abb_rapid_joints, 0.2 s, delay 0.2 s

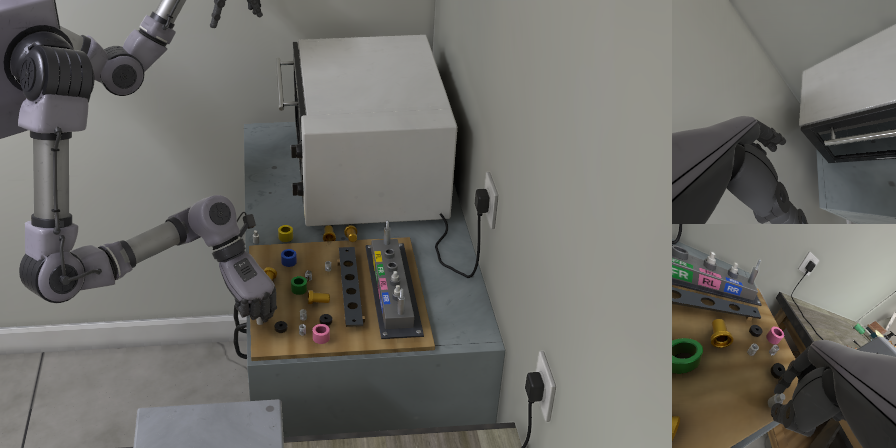R joints -24 16 114 -22 -88 87, 281 -441 23, -1 0 -100, 18 -98 -1, 2, tips 14 33 124, 21 57 125, 5 43 72, -11 40 63, -27 37 57. L joints 44 -13 97 -14 -103 -2, 616 192 327, 0 0 -100, -100 0 0, 96, tips 15 12 123, 26 -105 124, 5 -106 125, -16 -106 122, -40 -102 103. Torso joints 697. Base. Camera -442 -1766 1354, 45 66 -59, 82 -57 0
T_ROB_R: MoveAbsJ [-23.6,16.4,114.3,-21.7,-88.0,87.1], vmax, fine, tool0;
T_ROB_R: g_MoveTo 1.7;
T_ROB_R: Set_thumb [14.4,33.4,123.7];
T_ROB_R: Set_index [21.3,57.0,124.9];
T_ROB_R: Set_middle [5.0,43.2,71.6];
T_ROB_R: Set_ring [-11.4,40.4,63.3];
T_ROB_R: Set_little [-27.0,37.4,57.2];
T_ROB_L: MoveAbsJ [43.6,-13.5,96.7,-13.7,-103.1,-1.6], vmax, fine, tool0;
T_ROB_L: g_MoveTo 96.0;
T_ROB_L: Set_thumb [15.0,12.0,123.1];
T_ROB_L: Set_index [25.9,-105.4,124.4];
T_ROB_L: Set_middle [5.0,-106.2,125.3];
T_ROB_L: Set_ring [-16.1,-106.3,121.7];
T_ROB_L: Set_little [-39.7,-102.0,103.2];
Set_torso [696.7];
Set_base [0.0,0.0,0.0];

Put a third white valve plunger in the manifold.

T_ROB_R: MoveAbsJ [-15.1,17.5,112.7,-19.7,-93.5,83.0], vmax, fine, tool0;
T_ROB_R: g_MoveTo 0.5;
T_ROB_R: Set_thumb [15.7,40.6,121.6];
T_ROB_R: Set_index [20.4,49.9,122.2];
T_ROB_R: Set_middle [5.0,43.2,67.0];
T_ROB_R: Set_ring [-11.4,40.5,58.7];
T_ROB_R: Set_little [-27.0,37.4,55.2];
T_ROB_L: MoveAbsJ [43.7,-13.4,96.6,-13.7,-103.1,-1.6], vmax, fine, tool0;
Set_base [-0.1,0.0,0.0];
